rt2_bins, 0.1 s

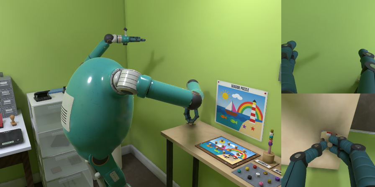R 523 -140 43, -1 0 -100, -18 98 0, 2, tips 0 -10 146, 12 9 147, -12 9 147. L 451 349 533, 96 -27 -7, -27 -96 2, 126, tips 0 75 145, 12 -74 147, -12 -74 147. Base. Camera -451 -1201 650, 48 83 -28, 86 -50 -3

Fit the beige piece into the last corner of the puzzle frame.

0 125 119 132 128 128 108 255 128 128 128 128 128 128 128 128 128 128 128 128 128 128 128 0 128 128 128 128 128 128 128 128 128 128 128 128
